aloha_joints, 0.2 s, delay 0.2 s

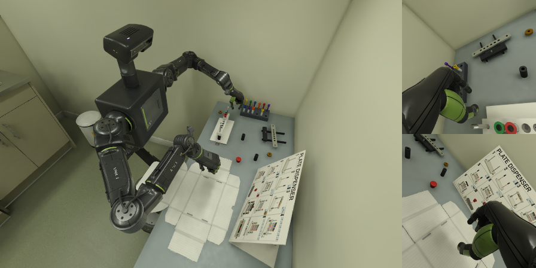R joints 77 48 -79 132 51 -80 64, 414 -104 172, 0 0 -100, 94 33 0, 28, tips 15 17 124, 15 76 125, 6 43 74, -10 40 66, -21 39 59. L joints 16 85 -21 120 52 -65 60, 435 418 145, 2 -2 -100, -94 -35 -1, 15, tips 15 -26 124, 15 -68 126, 6 -44 74, -10 -41 65, -21 -39 59. Torso joints 426. Base. Camera 525 -574 897, -22 66 -72, 95 32 1
[0.271, 1.482, -0.372, 2.092, 0.899, -1.132, 1.051, 0.16, 0.015, -0.026, 0.124, 0.015, -0.068, 0.126, 0.006, -0.044, 0.074, -0.010, -0.041, 0.065, -0.021, -0.039, 0.059, 1.339, 0.832, -1.376, 2.298, 0.892, -1.395, 1.120, 0.29, 0.015, 0.017, 0.124, 0.015, 0.076, 0.125, 0.006, 0.043, 0.074, -0.010, 0.040, 0.066, -0.021, 0.039, 0.059, 0.426, 0.000, 0.000, 0.000]

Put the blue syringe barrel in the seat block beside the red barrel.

[0.355, 1.322, -0.389, 1.843, 0.775, -1.265, 1.081, 0.16, 0.015, -0.026, 0.124, 0.015, -0.068, 0.126, 0.006, -0.044, 0.074, -0.010, -0.041, 0.065, -0.021, -0.040, 0.059, 1.339, 0.832, -1.376, 2.299, 0.892, -1.395, 1.121, 0.29, 0.015, 0.016, 0.124, 0.015, 0.077, 0.125, 0.006, 0.043, 0.074, -0.010, 0.040, 0.066, -0.021, 0.039, 0.059, 0.426, 0.000, 0.000, 0.000]
